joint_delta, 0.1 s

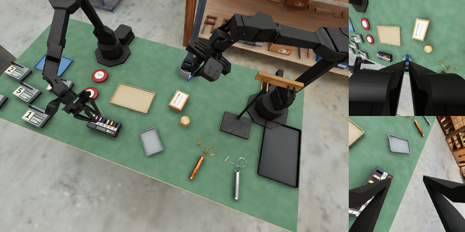R joints 17 13 94 47 55 39, 493 -208 174, 19 69 -70, 63 47 62, 57. L joints 64 -4 83 -1 76 71, 243 92 310, 20 -39 -90, -7 91 -41, 5. Camera 603 176 779, -37 -16 -92, -41 91 1

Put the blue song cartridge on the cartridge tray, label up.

R541478507548496556497 L498499511498455491495
